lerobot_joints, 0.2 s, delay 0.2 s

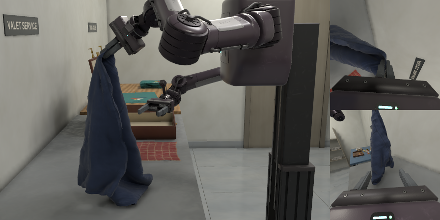R joints -32 47 14 102 -51 40 17, 394 -248 238, 47 87 -13, 88 -48 0, 80. L joints 80 45 -55 128 -84 -34 52, 520 70 499, 76 -31 -57, 54 -18 82, 3. Torso joints 877. Base. Camera 346 1251 571, -1 -98 -21, -100 1 0
{"right_j1.pos": -31.8, "right_j2.pos": 47.3, "right_j3.pos": 14.3, "right_j4.pos": 102.4, "right_j5.pos": -50.7, "right_j6.pos": 40.1, "right_j7.pos": 16.8, "right_grip.pos": 73, "left_j1.pos": 80.3, "left_j2.pos": 44.5, "left_j3.pos": -54.7, "left_j4.pos": 128.3, "left_j5.pos": -83.8, "left_j6.pos": -33.9, "left_j7.pos": 51.6, "left_grip.pos": 3, "t1.pos": 876.5, "forward.pos": 0.0, "left.pos": 0.0, "turn_left.pos": 0.0}

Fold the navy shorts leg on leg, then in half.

{"right_j1.pos": -31.8, "right_j2.pos": 47.3, "right_j3.pos": 14.3, "right_j4.pos": 102.4, "right_j5.pos": -50.7, "right_j6.pos": 40.1, "right_j7.pos": 16.8, "right_grip.pos": 73, "left_j1.pos": 80.3, "left_j2.pos": 44.6, "left_j3.pos": -54.6, "left_j4.pos": 128.4, "left_j5.pos": -83.8, "left_j6.pos": -33.9, "left_j7.pos": 51.5, "left_grip.pos": 0, "t1.pos": 876.6, "forward.pos": 0.1, "left.pos": 0.0, "turn_left.pos": 0.0}
